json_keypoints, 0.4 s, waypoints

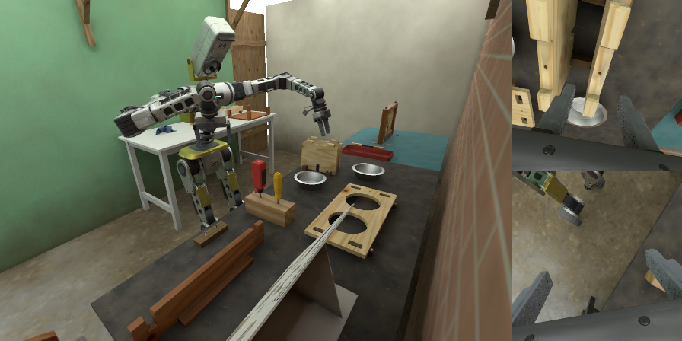R 346 -217 283, -22 22 -95, 71 70 0, 110. L 539 387 205, 31 1 -95, -4 100 0, 50. Base. Camera 1104 -806 561, -62 67 -40, 75 66 -4
{"right": {"points": [372.2, -243.3, 397.3, 299.9, -262.9, 283.2, 392.3, -171.4, 283.1]}, "left": {"points": [501.9, 385.3, 318.9, 537.3, 421.8, 204.7, 539.9, 351.7, 204.6]}, "base": [0.0, 0.0, 0.000]}

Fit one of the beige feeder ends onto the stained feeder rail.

{"right": {"points": [372.4, -243.1, 397.3, 300.1, -262.7, 283.2, 392.5, -171.2, 283.0]}, "left": {"points": [501.9, 385.3, 239.6, 537.7, 421.8, 125.5, 541.0, 351.7, 125.7]}}
